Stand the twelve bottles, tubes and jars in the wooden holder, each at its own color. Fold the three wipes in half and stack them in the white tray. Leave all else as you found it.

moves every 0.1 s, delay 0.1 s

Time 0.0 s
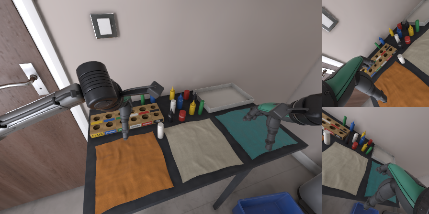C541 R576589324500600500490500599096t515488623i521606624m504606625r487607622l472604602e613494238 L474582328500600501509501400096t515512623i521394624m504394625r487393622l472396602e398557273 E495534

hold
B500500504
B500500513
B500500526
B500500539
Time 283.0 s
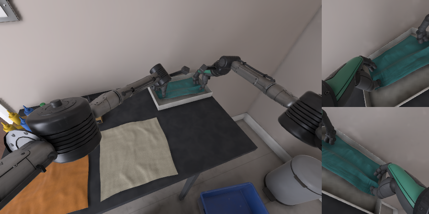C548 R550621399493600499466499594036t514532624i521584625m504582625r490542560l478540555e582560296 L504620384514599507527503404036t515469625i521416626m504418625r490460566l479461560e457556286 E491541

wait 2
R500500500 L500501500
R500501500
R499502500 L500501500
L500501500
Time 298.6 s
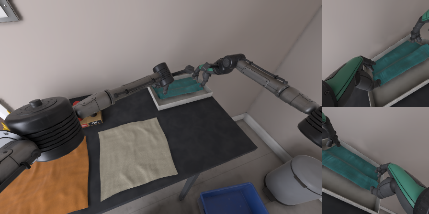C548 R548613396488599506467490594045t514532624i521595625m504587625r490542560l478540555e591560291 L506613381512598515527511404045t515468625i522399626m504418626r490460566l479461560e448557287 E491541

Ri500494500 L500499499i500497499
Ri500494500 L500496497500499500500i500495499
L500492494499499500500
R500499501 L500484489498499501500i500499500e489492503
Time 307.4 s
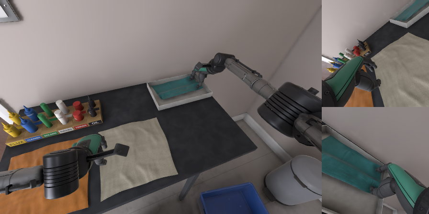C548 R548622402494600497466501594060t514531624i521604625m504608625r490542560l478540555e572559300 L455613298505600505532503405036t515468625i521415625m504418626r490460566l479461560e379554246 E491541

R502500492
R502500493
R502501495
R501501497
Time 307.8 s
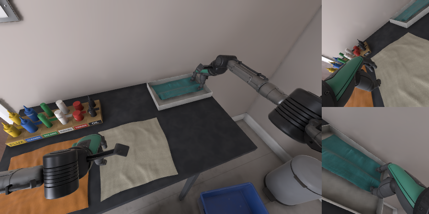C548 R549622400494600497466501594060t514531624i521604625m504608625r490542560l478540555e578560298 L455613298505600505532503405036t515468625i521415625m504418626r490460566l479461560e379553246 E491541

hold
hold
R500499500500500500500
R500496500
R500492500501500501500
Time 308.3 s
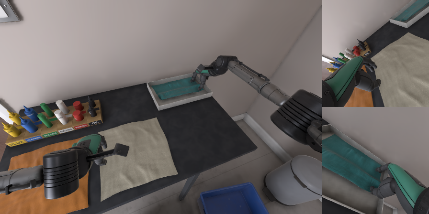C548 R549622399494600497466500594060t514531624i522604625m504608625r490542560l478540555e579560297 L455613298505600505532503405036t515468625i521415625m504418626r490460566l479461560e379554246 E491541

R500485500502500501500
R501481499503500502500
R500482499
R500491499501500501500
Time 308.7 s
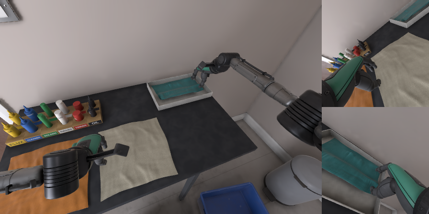C548 R549616399492600501466497594059t514531624i522605625m504607625r490542560l478540555e583559296 L455613298505600505532503405036t515468625i521415625m504418626r490460566l479461560e379553246 E491541

hold
hold
Rt499489500i500505498m500491501
R500499500t500501500i500501500m499487501
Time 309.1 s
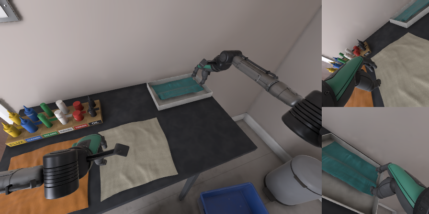C548 R549615399492600501466496594060t514531624i522605625m504606625r490542560l478540555e583559295 L455613298505600505532503405036t515468625i521415625m504418626r490460566l479461560e379553246 E491541

Rt500502500m499487501
Ri500498501m500487500
Ri500497501m500487499
hold
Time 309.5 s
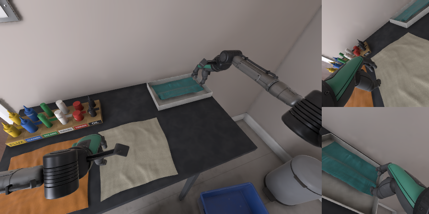C548 R549614399492600501466496594051t514531624i521605625m504589626r490542560l478540555e583559296 L455613298505600505532503405036t515468625i521415625m504418626r490460566l479461560e379553246 E491541

Ri501500500
Ri500502499
hold
Ri500503499
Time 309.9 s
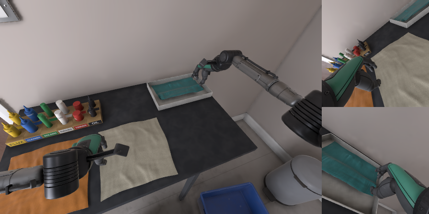C548 R549614399492600501466496594045t514531624i522601626m504582625r490542560l478540555e583559296 L455613298505600505532503405036t515468625i521415625m504418626r490460566l479461560e379553246 E491541

hold
hold
R500496497
R499492493
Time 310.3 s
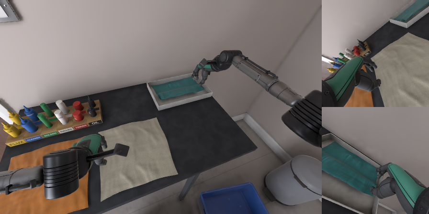C548 R548614399492600501466496594046t514532624i522603625m504582625r490542560l478540555e584559295 L455613298505600505532503405036t515468625i521415625m504418626r490460566l479461560e379554246 E491541

R498486487501500500500
R496481482
R493482476501500500500
R489486473
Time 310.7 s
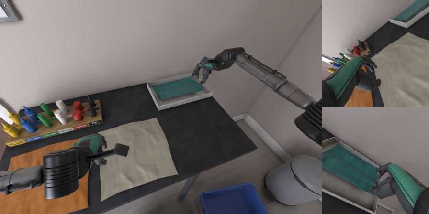C548 R547608393492600502466495594046t514532624i522603625m504582625r490542560l478540555e593558290 L455613298505600505532503405036t515468625i521415625m504418626r490460566l479461560e379553246 E491541

R486491471
R484495471499500500500
R483498471
R482500471
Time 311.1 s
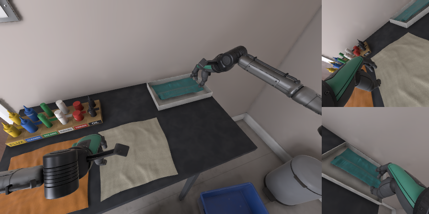C548 R541605381492600503466495594046t514532624i522603625m504582625r490542560l478540555e600558285 L455613298505600505532503405036t515468625i521415625m504418626r490460566l479461560e379553246 E491541

R482500471499501500500
R482500471
R482500471499500499500
R482500471
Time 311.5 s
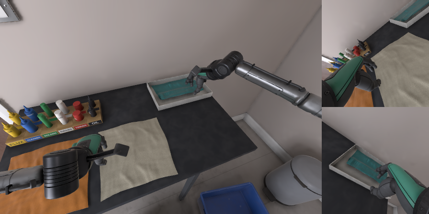C548 R534605369493600502467495594046t514532624i522603625m504582625r490542560l478540555e603559281 L455613298505600505532503405036t515468625i521415625m504418626r490460566l479461560e379553246 E491541

R483500472e505498496
R483500471
R483500471499501500500
R482500471
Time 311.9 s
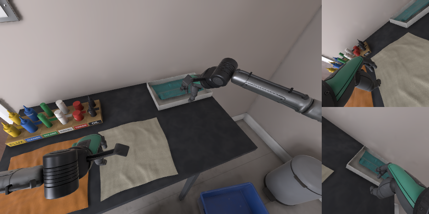C548 R527605356493600502467496594046t514532624i522603625m504582625r490542560l478540555e605559279 L455613298505600505532503405036t515468625i521415625m504418626r490460566l479461560e379553246 E491541

R482500471
R482499471499500499500
R482500471
R482500471
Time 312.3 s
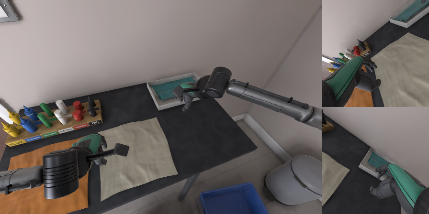C548 R519605344494600501468497595046t514532624i522603625m504582625r490542560l478540555e605561278 L455613298505600505532503405036t515468625i521415625m504418626r490460566l479461560e379553246 E491541

R482501471
R483503471
R483506471
R483508472e492508502
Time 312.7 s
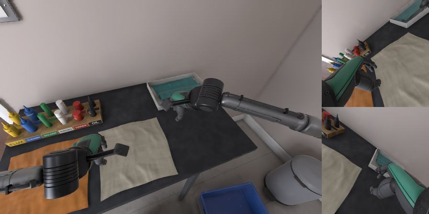C548 R511606330494600501468497595046t514532624i522603625m504582625r490542560l478540555e603564278 L455613298505600505532503405036t515468625i521415625m504418626r490460566l479461560e379553246 E491541

R483511473e491509502
R484513474e490511501
R485514474
R487513476
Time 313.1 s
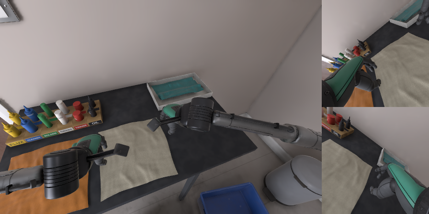C548 R505611321494600501468498595046t514532624i522603625m504582625r490542560l478540555e599569279 L455613298505600505532503405036t515468625i521415625m504418626r490460566l479461560e379554246 E491541

R490510482
R494506489
R497503495
hold
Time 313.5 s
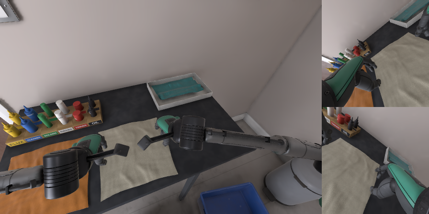C548 R501614314494600501468498595046t514532624i522603625m504582625r490542560l478540555e597572278 L455613298505600505532503405036t515468625i521415625m504418626r490460566l479461560e379554246 E491541

hold
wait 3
R501500500500500499500
hold
hold
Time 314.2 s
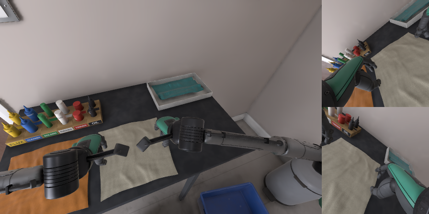C548 R501615314495600500468498595046t514532624i522603625m504582625r490542560l478540555e597572278 L455613298505600505532503405036t515468625i521415625m504418626r490460566l479461560e379554246 E491541

hold
Ri500504499
Ri500501499
hold
Ri500495501
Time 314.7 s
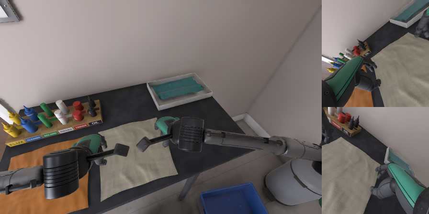C548 R501615314495600500468498595046t514532624i522603624m504582625r490542560l478540555e597572278 L455613298505600505532503405036t515468625i521415625m504418626r490460566l479461560e379554246 E491541

Ri500491502
Ri500491502
Ri500494501
Ri500496500
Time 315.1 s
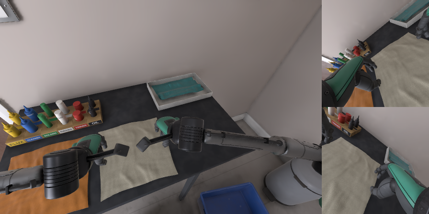C548 R501615314495600500468498595042t514532624i522594626m504582625r490542560l478540555e597572278 L455613298505600505532503405036t515468625i521415625m504418626r490460566l479461560e379554246 E491541

Ri500497500
Ri500497500
Ri500496500
hold
R500500500i500497499 L500500500
R500502501i500497499 L500502501
R501505501i500497499 L499506502
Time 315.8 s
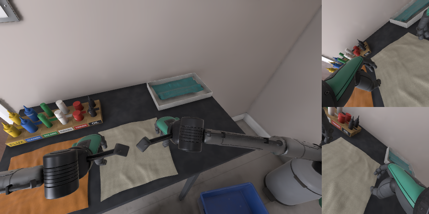C548 R501615314495600500468498595038t514532624i521587626m504582625r490542560l478540555e597572278 L455613299505600505532503405036t515468625i521415625m504418626r490460566l479461560e379554246 E491541

R501509501499500501500 L499510503
R501512501 L499513503499500501500
R501513501 L499514502
R501512500 L499514502
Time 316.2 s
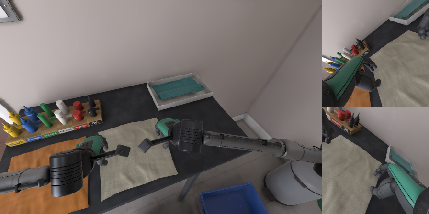C548 R502619315494600499468499595037t514532624i521585625m504582625r490542560l478540555e598573277 L454619300504600504532502405036t515468625i521415625m504418626r490460566l479461560e380556246 E491541

R501510500 L500511501
R500507500 L500508500
hold
L500501500
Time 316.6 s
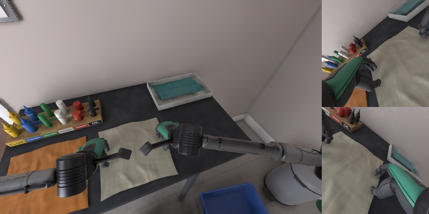C548 R502623315494600499468499595037t514532624i521585625m504582625r490542560l478540555e598574276 L454622300504600504532502405036t515468625i521415625m504418626r490460566l479461560e380557246 E491541

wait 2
R500501499 L500500500
R500502499 L500501500
R500502500 L500502500
R500502500 L500503500
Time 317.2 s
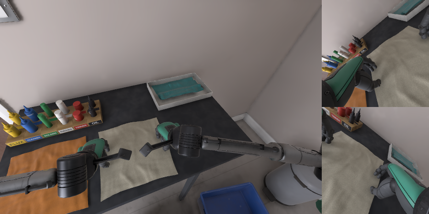C548 R502623315494600500468498595037t514531624i521585625m504582625r490542560l478540555e597574276 L454623300504600504532502405036t515468625i521415625m504418626r490460566l479461560e380557246 E491541

R500503500 L500503500
L500503500
L500502500
L500503500
hold
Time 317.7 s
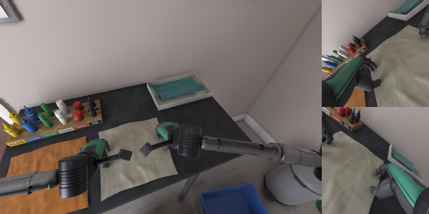C548 R502623315494600500468498595037t514531624i521585625m503582625r490542560l478540555e597574276 L455623300504600504532502405036t514468624i521415625m504418625r490460566l479461560e381558246 E491541

R500502500
L500502500
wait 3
Ri500490500m500493501
hold
Ri500491500m500492501
Rm501491500
Rm501491499
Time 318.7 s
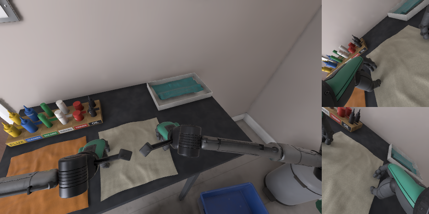C548 R502623315494600501468498595031t514531624i521574625m503579626r490542560l478540555e597574276 L455623300504600504532502405036t514469625i521415625m504418625r490460566l479461560e381558246 E491541

Rm501490499
Rm500490499
hold
hold
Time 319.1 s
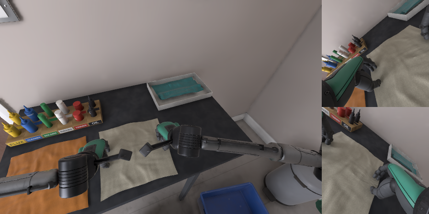C548 R502623315494600501468498595027t514531624i521574625m504572626r490542560l478540555e597574276 L455623300504600504532502405036t514469625i521415625m504418625r490460566l479461560e381558246 E491541

hold
Li500507500m500506500
Li500510500m500508501
Li500509500
